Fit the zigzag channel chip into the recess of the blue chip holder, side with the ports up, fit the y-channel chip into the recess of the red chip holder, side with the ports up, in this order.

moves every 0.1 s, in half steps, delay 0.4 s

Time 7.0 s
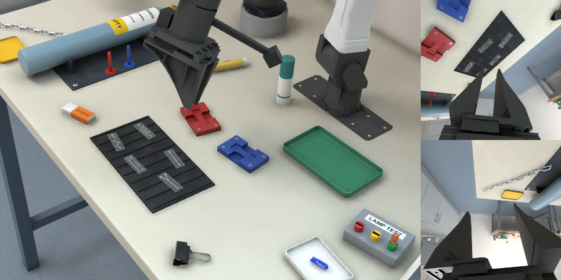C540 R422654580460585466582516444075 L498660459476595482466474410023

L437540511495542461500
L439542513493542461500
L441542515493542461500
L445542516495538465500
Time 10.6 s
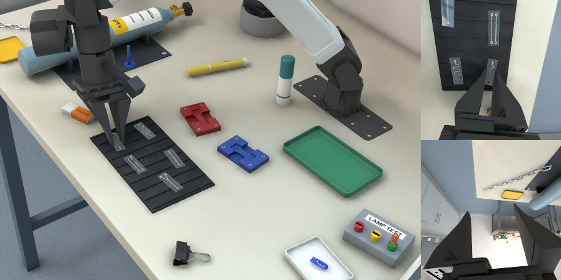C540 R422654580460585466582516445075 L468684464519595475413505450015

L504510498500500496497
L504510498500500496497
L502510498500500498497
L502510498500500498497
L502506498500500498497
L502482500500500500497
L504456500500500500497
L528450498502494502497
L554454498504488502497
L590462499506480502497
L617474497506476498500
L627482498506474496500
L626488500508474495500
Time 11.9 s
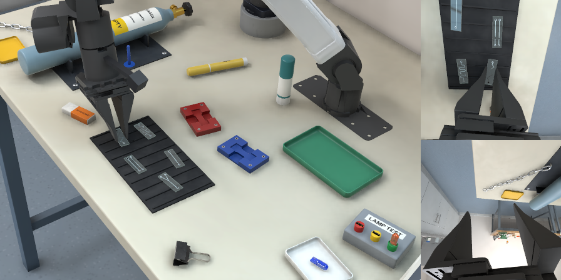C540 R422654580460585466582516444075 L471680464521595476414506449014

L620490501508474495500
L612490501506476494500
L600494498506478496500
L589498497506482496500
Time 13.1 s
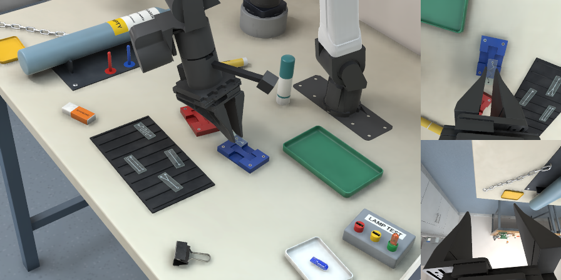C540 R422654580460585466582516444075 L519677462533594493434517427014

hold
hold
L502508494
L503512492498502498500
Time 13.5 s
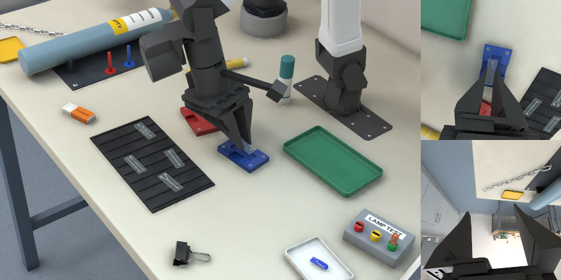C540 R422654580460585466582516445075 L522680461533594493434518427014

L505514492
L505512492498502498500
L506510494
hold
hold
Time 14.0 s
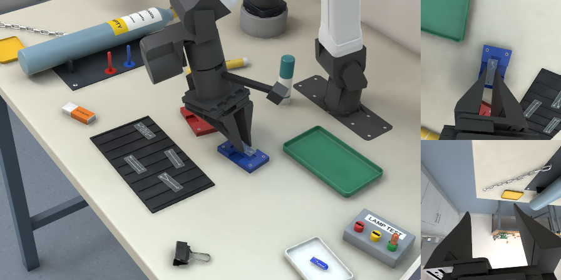C540 R422654580460585466582516444075 L522681461533594493434517427014

hold
L502506496
L502506494500500500500
L501504492498500502500
L501502490496500504497
L501502490496500504497
L501502492
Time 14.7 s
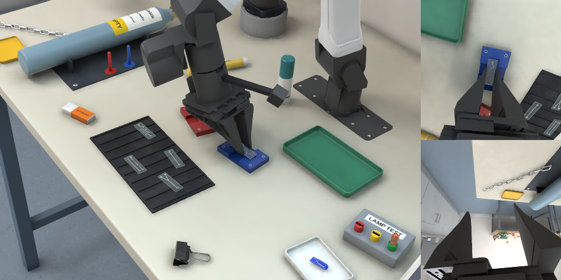C540 R422654580460585466582516445075 L522682461533594492434517427014

L501502492496502504497
hold
L500504496485502507500
L498506500479502510500
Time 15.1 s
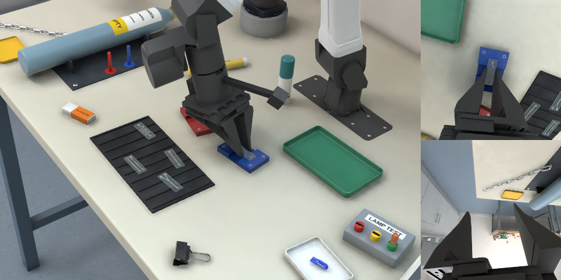C540 R422654580460585466582516444075 L522683460532594491434516427014

L498506500479500510500
hold
hold
L500502502498500502510
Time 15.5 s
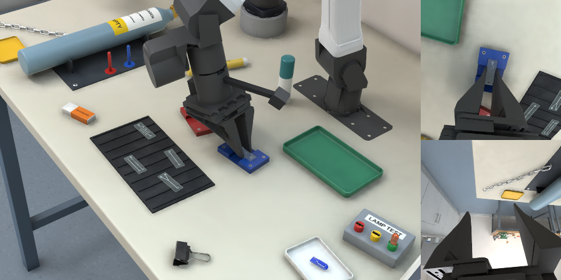C540 R422654580460585466582516444075 L522683460531595490433514427014

L500502502498500502509
hold
hold
hold
hold
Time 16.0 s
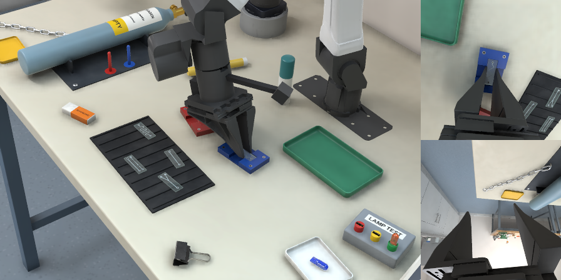C540 R422654580460585466582516444075 L521683459527594481433504426014

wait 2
L498482502
L492464497
L475452484500502500500
L454450468502502500500
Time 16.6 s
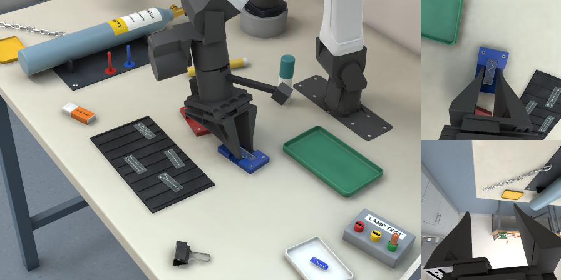C540 R422654580460585466582516444075 L521683459527594481433504426023

L435460457502504502500
L428478450502504500500
L426492452
L423498456502504498500
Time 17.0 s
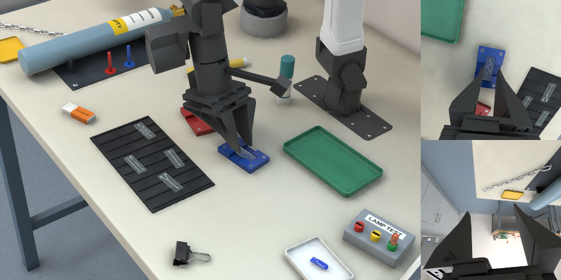C540 R422654580460585466582516444075 L520678458527594481432505427023

L427502462504504500500
L433508465504504502500
L444514468
L452520468504502500500
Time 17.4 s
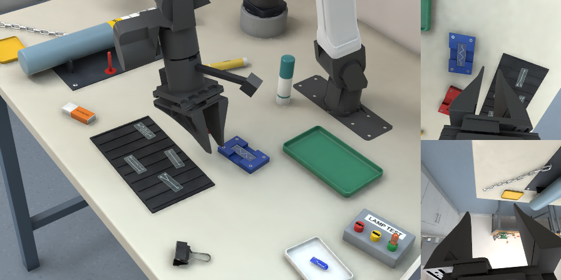C540 R422654580460585466582516445075 L507674451526595481431505428023

L462524473502502500500
L470528478502502502500
L485530487
L494528494502500498500
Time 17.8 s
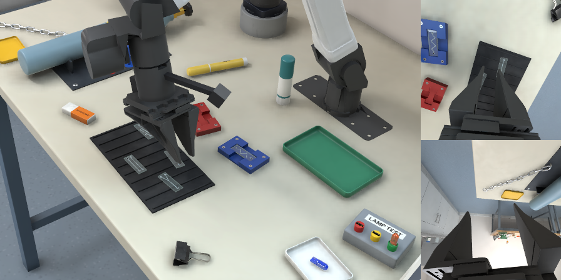C540 R422654580460585466582516444075 L496675445524595482429505429023

L500520496
hold
L500512498
hold
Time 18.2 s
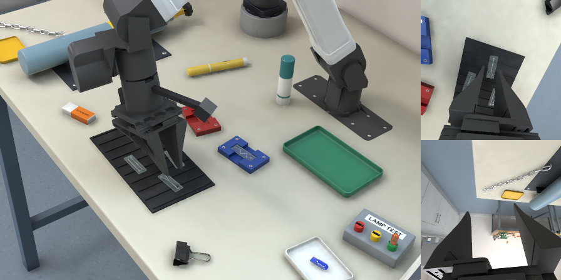C540 R422654580460585466582516444075 L492679442524595482429505430023

L502512498
L502520498
L502530498
L502534498
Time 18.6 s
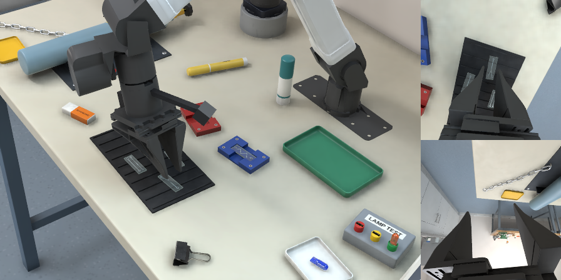C540 R422654580460585466582516444075 L492680442524595482429505430023

L502530498
L504524498
L504520498
hold
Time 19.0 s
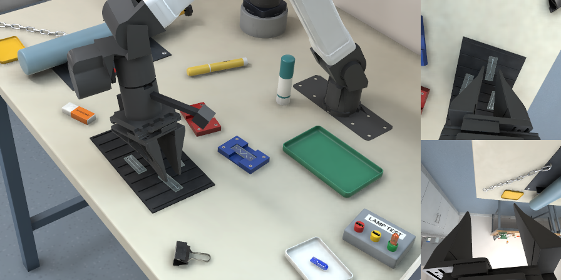C540 R422654580460585466582516445075 L492682442524595482429505430023

hold
hold
L506512500502500498497
hold
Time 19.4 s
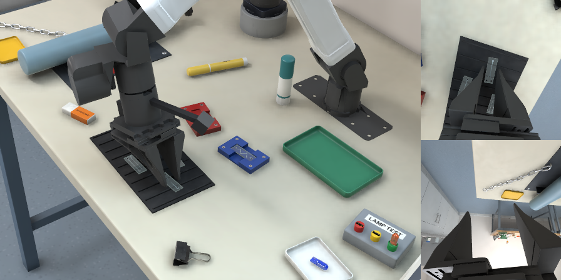C540 R422654580460585466582516444075 L491684442524595482429505430023

L506512498502500496497
hold
L504510498502500498497
hold
L504510498502500498497
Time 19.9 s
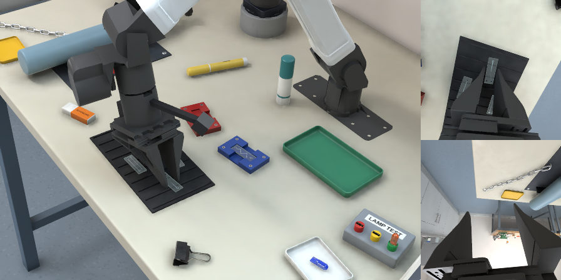C540 R422654580460585466582516445075 L491684442524595482429505430020

hold
L504510500502500498497
L504510500502500498497
L504510498502500498497
L504510498502500498497
L504510500502500498497
L500496502502500498497
L494470504500502500497
L498454520502504500497
L512452547502510500497
L522456578504516498497
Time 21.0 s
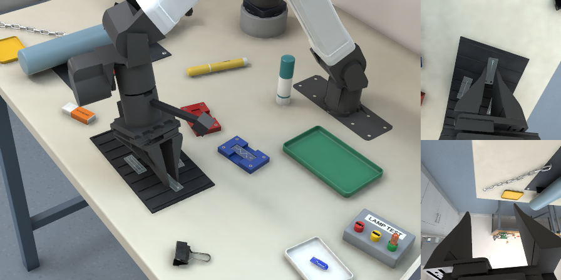C540 R422654580460585466582516444075 L492684442524595482429505430014

L532466605506522496497
L537476613509522493497
L539484613509522491500
L536488603507520491500
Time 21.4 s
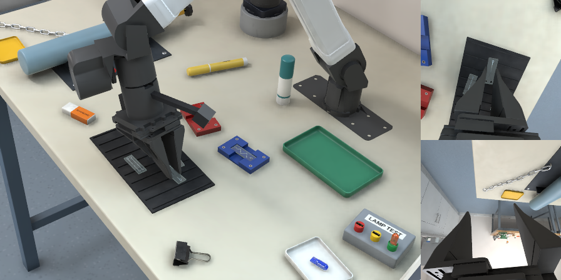C540 R422654580460585466582516444075 L493680445526595483427507432014

L533490595507520492500
L526494582504516494500
L520500572504514496500
L517508560
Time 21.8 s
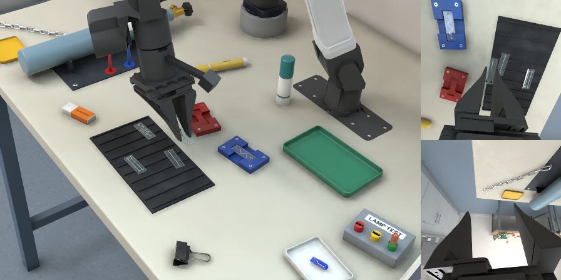C540 R422654580460585466582516445075 L497676462526595483419511442014

L516514547502504500500
L513520535
L508526521500500500500
L505522510
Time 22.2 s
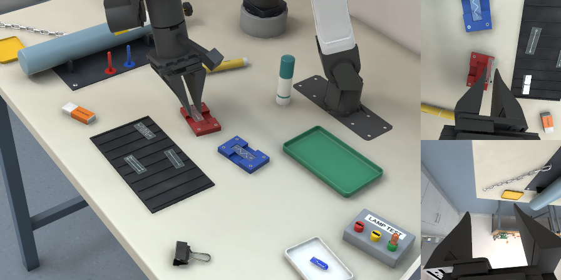C540 R422654580460585466582516444075 L501676476527595483414516452014

L504516506502500498497
L504512506502500498497
hold
L504510504500500498497
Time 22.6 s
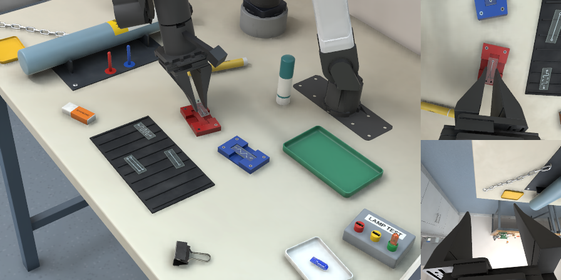C540 R422654580460585466582516444075 L503679482528594482413517454014

L504508504500500498497
L504508504500500498497
L504508502500500498497
L504508502500500498497
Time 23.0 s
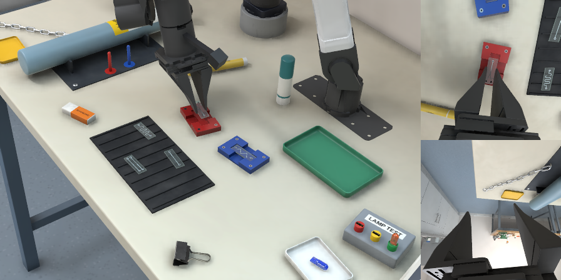C540 R422654580460585466582516444075 L503680483527595483413517454014

L502506504500500498497
L502506504500500498497
L502506502500500498497
L502508500502500498497
L502514494502500498497
L503516492502500498497
L505516492502500498497
L504514494502498498497
hold
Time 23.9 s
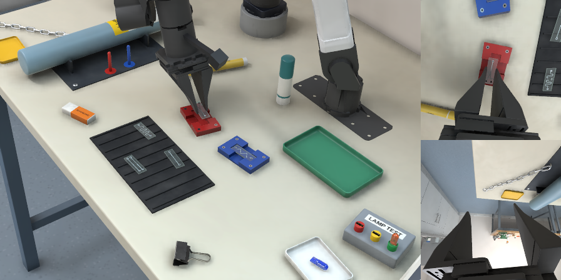C540 R422654580460585466582516444075 L503680483527595483413517454014

hold
L504508498
hold
hold
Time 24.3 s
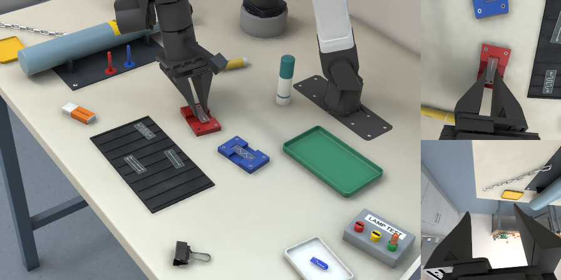C540 R422654580460585466582516445075 L503682482527595483413517454014

L504510498
L502510496500500500500
L499506492498500502500
L495504490498502504497
L497506490498502502497
L497506492498502502497
L497506492
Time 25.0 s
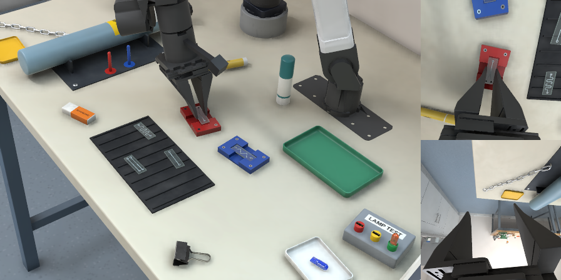C540 R422654580460585466582516445075 L503682481527595483413517454014

L496508494493500508500
L498510498485500515497
L498510500483502517500
L498510498487502513500
hold
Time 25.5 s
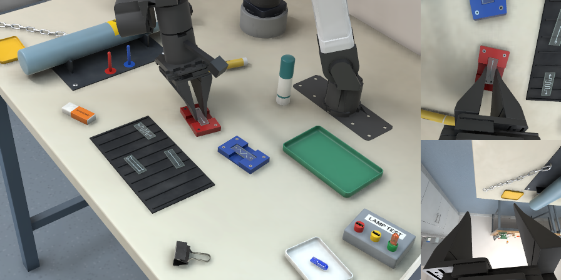C540 R422654580460585466582516445075 L503683481526595483413516454014

L498504500498500504497
L500504500498500502497
hold
L498504500498500504510
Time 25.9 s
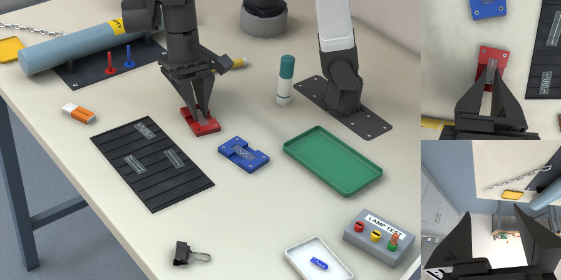C540 R422654580460585466582516445075 L503683481519595476412506454014

L498504500500500504509
hold
L498504500
hold
hold
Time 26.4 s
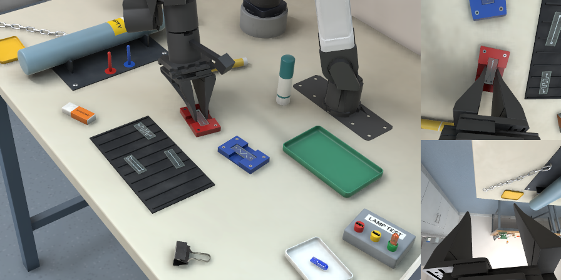C540 R422654580460585466582516444075 L503683481519595475411505454024

L496482500
L494460500500500506500
L494446500497502516500
L494440498494500530500
L496434500489500537500
L502436502489500539500
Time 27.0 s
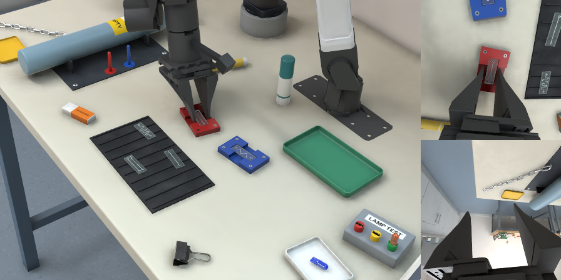C540 R422654580460585466582516445075 L503683480519595475412505454023

L508438503489502537500
L512438501489500535500
L512442501489500533500
L512450501490500529500
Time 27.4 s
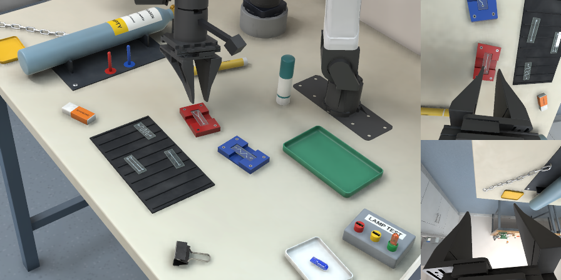C540 R422654580460585466582516444075 L502673480503596472412489454023

L512466501492500519500
hold
hold
L506498498498498502500
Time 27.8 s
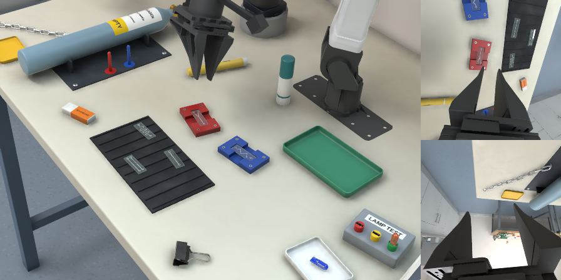C540 R422654580460585466582516445075 L503663481483593467416469456023

hold
hold
hold
hold
hold
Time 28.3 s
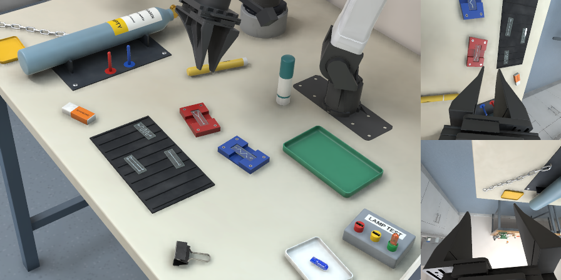C540 R422654580460585466582516445075 L504660481477591466418463457023

hold
hold
hold
hold
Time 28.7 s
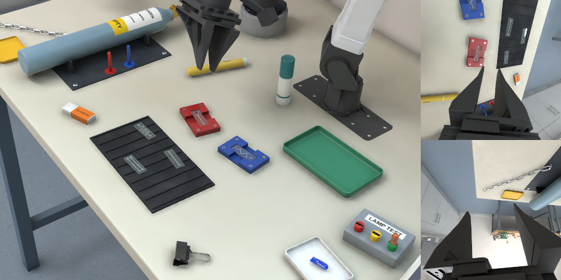C540 R422654580460585466582516445075 L504660481477591466418463456023

hold
hold
hold
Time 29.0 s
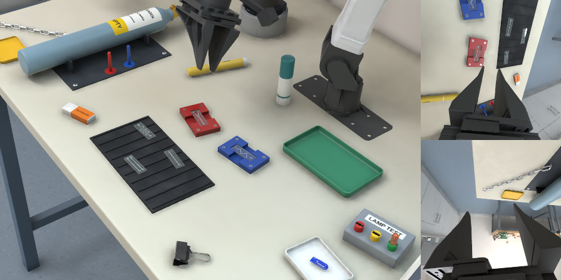C540 R422654580460585466582516445075 L504660481477591466418463456023

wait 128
L502498498
done
